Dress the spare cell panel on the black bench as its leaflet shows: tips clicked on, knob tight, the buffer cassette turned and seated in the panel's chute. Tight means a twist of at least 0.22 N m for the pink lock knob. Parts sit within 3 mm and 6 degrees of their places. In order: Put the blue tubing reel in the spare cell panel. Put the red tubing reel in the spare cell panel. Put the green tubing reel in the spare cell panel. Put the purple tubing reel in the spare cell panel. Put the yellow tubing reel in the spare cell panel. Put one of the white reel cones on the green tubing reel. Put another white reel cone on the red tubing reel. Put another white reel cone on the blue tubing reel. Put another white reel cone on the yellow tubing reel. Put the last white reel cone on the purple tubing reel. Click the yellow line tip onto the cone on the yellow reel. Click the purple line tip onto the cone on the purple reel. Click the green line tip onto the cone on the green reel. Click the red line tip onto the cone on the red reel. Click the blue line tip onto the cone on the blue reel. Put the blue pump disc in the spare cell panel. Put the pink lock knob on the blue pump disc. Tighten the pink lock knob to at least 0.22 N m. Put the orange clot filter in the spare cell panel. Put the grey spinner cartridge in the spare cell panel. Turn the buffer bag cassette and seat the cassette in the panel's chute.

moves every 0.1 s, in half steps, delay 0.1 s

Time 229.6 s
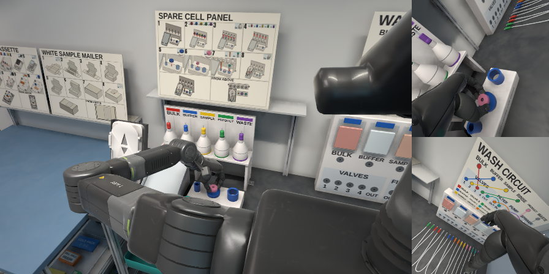C532 R637554380499600500532501595096t515488623i521606624m504606625r487607622l472604602e670556313 L503665433500600500414500449019t521470624i524434625m505438624r491460561l480461555e433599363

L504498493500574500500t495467485m500513494r500500497l500500498
L504496491500564500500
L504496491498548500500t489468486i497522492r500499497l500499498
L504496489498528500500t486469486
hold
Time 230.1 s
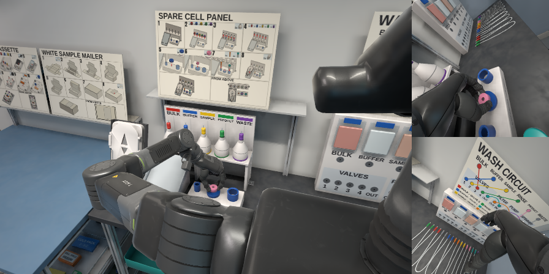C532 R637554381500600499532501595096t515488623i521606624m504606625r487607622l472604602e670556313 L503666434500600501400500496015t529468623i523434625m504442623r490459557l479460552e441603369

Lt482470486m502509495r500499499l500499499
hold
Lt480470486r500498499
Lt489484495i499512497m501505498r500499500
L504494489t501500500i499500500m499500500r500501500
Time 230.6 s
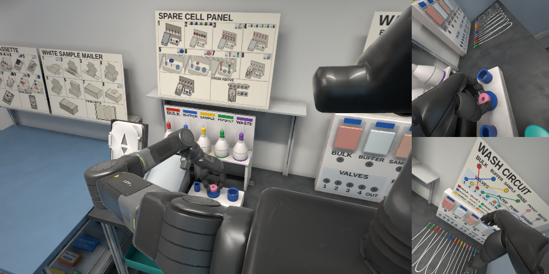C532 R637554380500600500532501595096t515488623i521606624m504606625r487607622l472604602e670556313 L503666434500600501400500498016t528468623i524434626m504441624r490458556l478459551e441604370

L504492489t501501500i500499500m499499500l500501501
L504492489t500501500i500498500m500498500
L502482489t500501500i500498500m500497500
L502464489t500502499i500498499m501497499
L489448480498500500500t494510500i500493499m501490499r500501502l501500502
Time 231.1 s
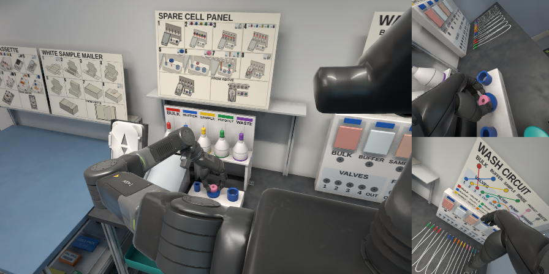C532 R637554380499600500532501595096t515488623i521606624m504606625r487607622l472604602e670556313 L503663432500600500400500499021t529470623i524431626m503437625r490459556l478460552e441603370

L470442458496498501500t491513501i500490500m502485501r500500505l501501505
L448448436494498501500t490511501i500493500r500501505
L433464421492496500500t492506501m502493501
L424476413489496498500r499499504l500500502
L422480409489496498500t497501500r499499504l500500502
